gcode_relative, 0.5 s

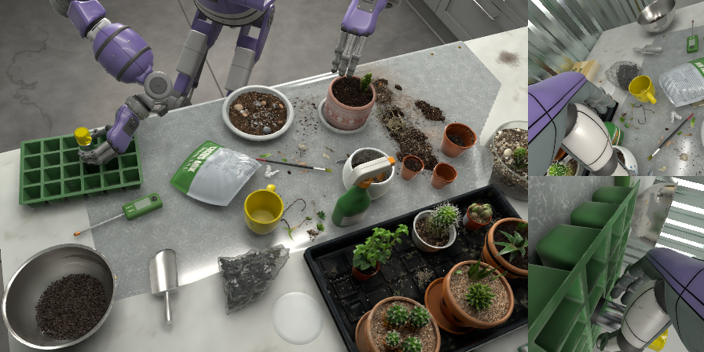R 636 -12 65, 44 -80 -40, 86 50 -5, 47, tips 15 16 124, 21 78 126, 4 78 125, -13 78 122. L 319 486 323, 0 0 -100, -100 0 0, 96, tips 15 12 123, 21 -106 124, 4 -106 125, -13 -107 122. Camera 1110 587 973, -53 -17 -83, -40 92 7

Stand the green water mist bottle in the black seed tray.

T1 G91 G1 X-16.8 Y30.9 Z23.4 A0.0 B0.0 C0.0 S48.1
